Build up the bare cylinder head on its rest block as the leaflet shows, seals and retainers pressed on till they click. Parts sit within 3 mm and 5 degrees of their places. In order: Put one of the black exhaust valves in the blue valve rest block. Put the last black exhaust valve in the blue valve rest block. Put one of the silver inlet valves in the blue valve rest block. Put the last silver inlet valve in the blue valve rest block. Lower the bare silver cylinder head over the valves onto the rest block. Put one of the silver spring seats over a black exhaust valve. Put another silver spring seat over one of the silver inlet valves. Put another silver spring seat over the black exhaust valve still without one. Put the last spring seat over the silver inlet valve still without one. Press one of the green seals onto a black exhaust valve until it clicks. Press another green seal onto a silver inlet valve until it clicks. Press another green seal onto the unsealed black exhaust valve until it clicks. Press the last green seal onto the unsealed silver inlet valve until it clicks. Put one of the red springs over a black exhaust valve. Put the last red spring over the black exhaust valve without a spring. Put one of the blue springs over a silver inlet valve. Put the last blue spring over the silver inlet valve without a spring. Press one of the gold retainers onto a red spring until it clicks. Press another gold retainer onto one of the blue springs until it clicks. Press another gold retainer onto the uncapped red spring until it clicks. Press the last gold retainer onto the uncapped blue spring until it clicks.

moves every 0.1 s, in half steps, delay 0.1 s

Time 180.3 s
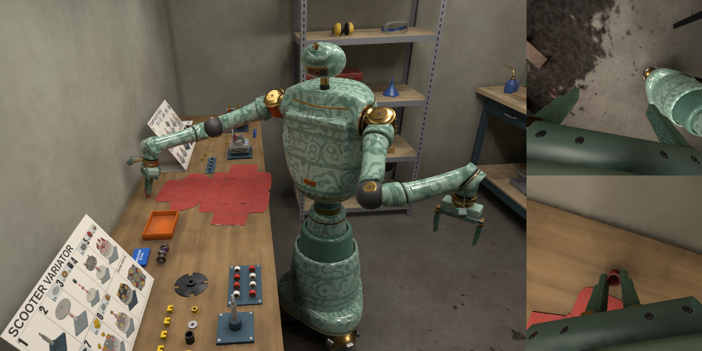C528 R362704609479597487446500584020e437643648 L648691492500600501425499566110e578651497

R526450509498484501500
R545448514498474501500
R558454518500466500500
R560462517499464498500
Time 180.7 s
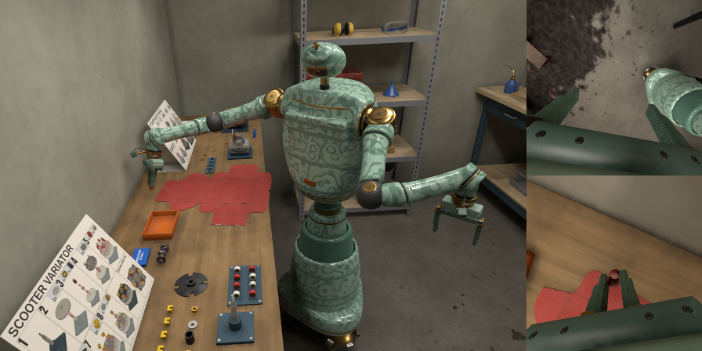C528 R368694611480597484435499576020e438641659 L648691492500600501425499566110e578651497

R561466518499462498500
R561466518499462498500
R561466518499464498500
R560466517499464498500
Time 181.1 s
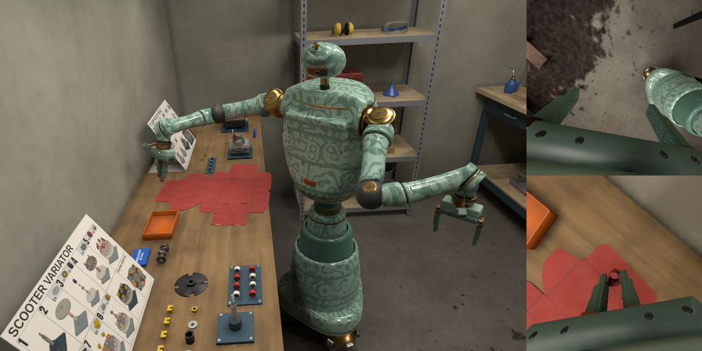C528 R380687615485597479417500556020e441635674 L648691492500600501425499566110e578651497

R560466517500464500500
R560466517500462500500
R561466518500462500500
R559466519499464498500
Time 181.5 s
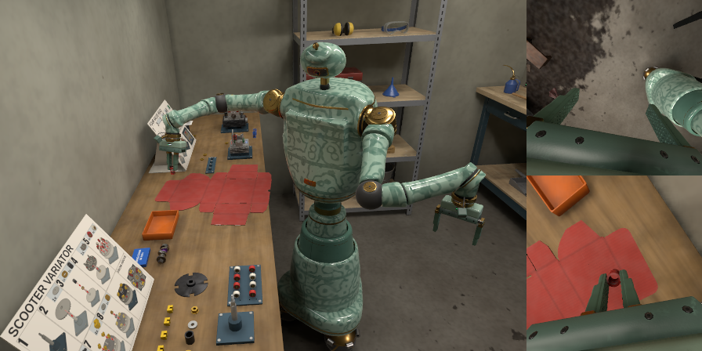C528 R394679618492597475404499530020e446622687 L648691492500600501425499566110e578651497

R561466518499464498500
R561466518500462500500
R561464518500462500500
R559466519500464500500e530444524
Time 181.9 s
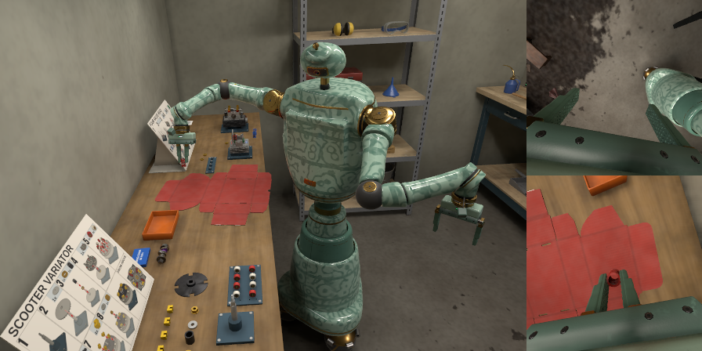C528 R407672622499597474400499503020e451607693 L648691492500600501425499566110e578651497

R557466520500464500500e528456521
R556468519499466498500
R546474516499472498500
R531484510500482500500
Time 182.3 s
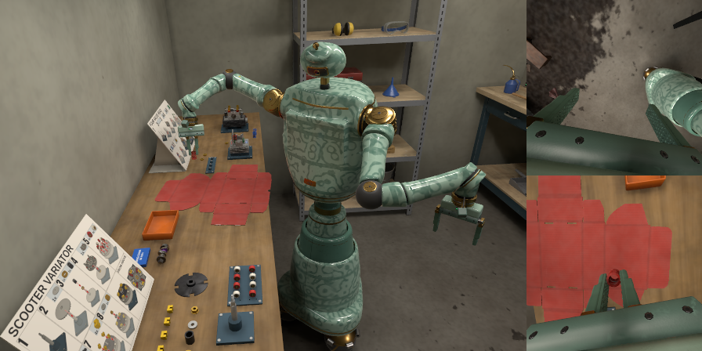C528 R418665626505596474402500480020e457598697 L648691492500600501425499566110e578651497

R514490504500490500500
R504496502
hold
hold
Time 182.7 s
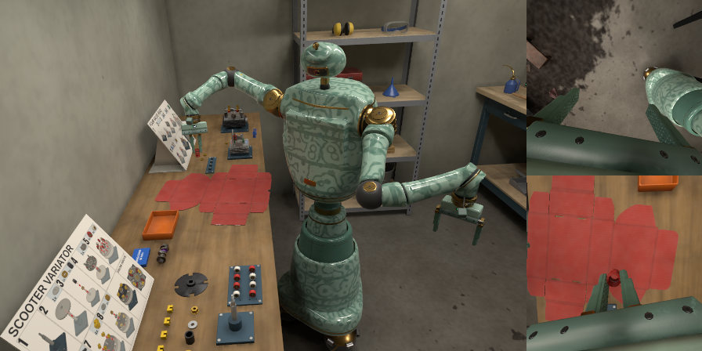C528 R420664626506596474403500476020e458597698 L648691492500600501425499566110e578651497

hold
B495498498
B486495494
B476491489
B467487485
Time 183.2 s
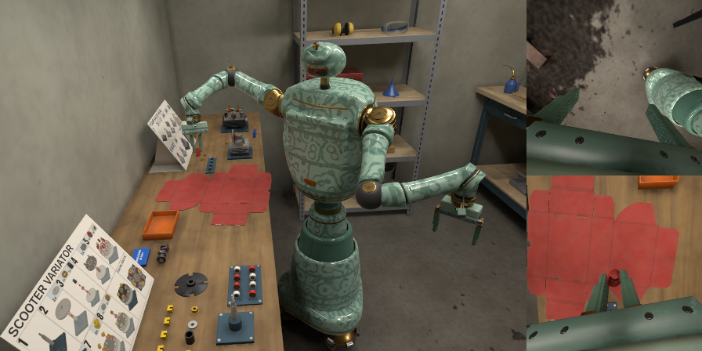C528 R420664629506597475403500477020e460597701 L647691493500600501425499567110e578651500

B459484481
B452482479
B448481477
B444480475
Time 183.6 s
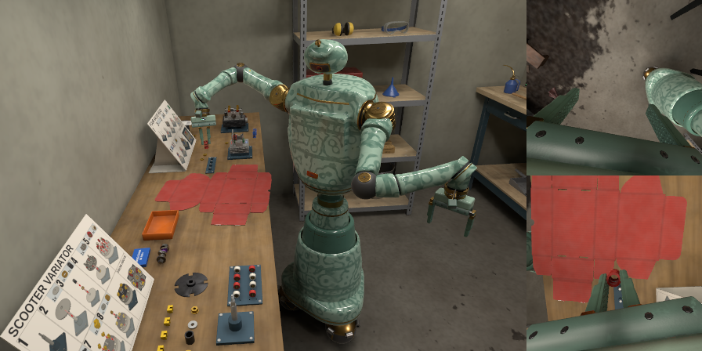C528 R429664657505596474402500482020e475597730 L648691508500600501430499571110e578651521

B445480475
B445480475
B447480476
B452482478
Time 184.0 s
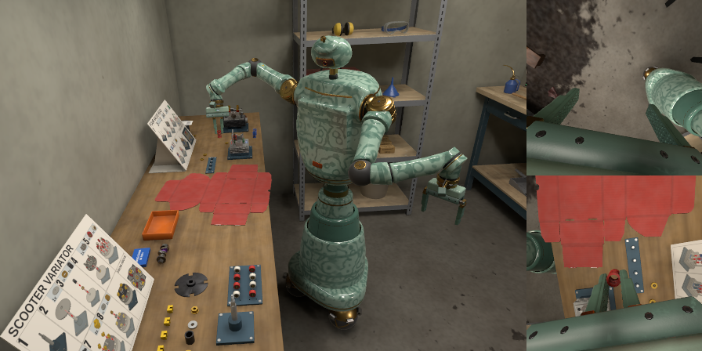C528 R441664687503596474401500489020e488597753 L649691523500600501434499575110e580651538

B459485482
B466488485
B476491489
B485494493
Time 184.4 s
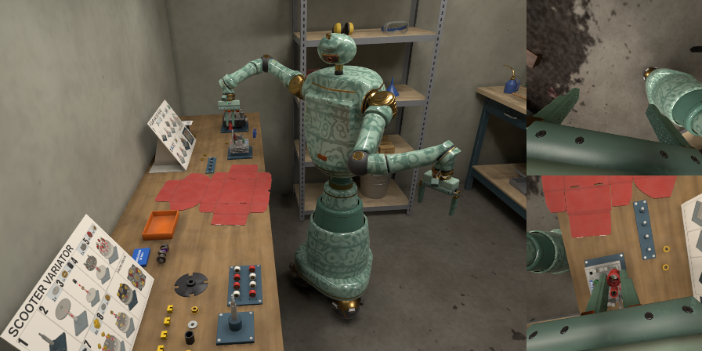C528 R452664712501596473400500494020e503597775 L651691537500600501439499579110e583651555

hold
hold
hold
hold
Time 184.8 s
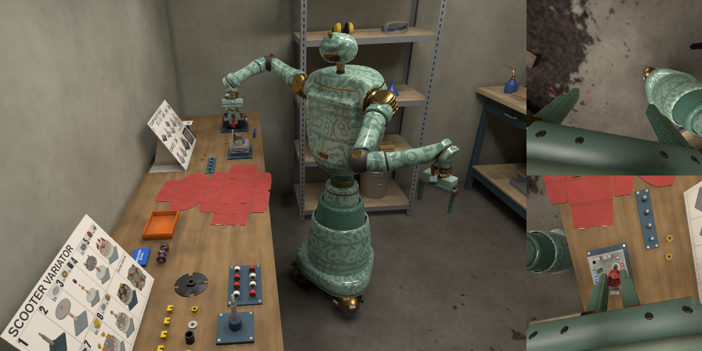C528 R455664717501596473400500496020e506597779 L651691539500600501440499580110e584651559

hold
hold
hold
R502514499
